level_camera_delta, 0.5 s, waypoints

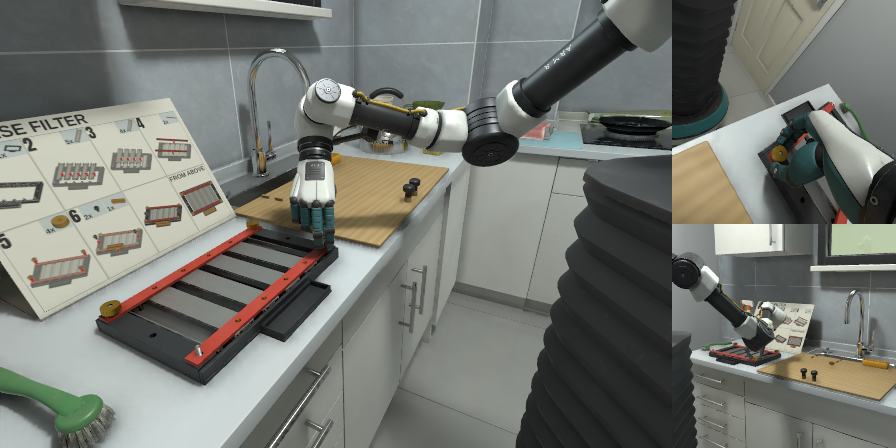R -28 313 611, 0 100 0, -1 0 -100, 28, tips 15 25 125, 24 68 125, 6 68 125, -10 40 66, -22 40 59. Base. Camera 359, -1 43 91, 100 2 0

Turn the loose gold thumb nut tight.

R500500501500505500490t500506500i500496500m500495500r500500500l500500500 B500500500
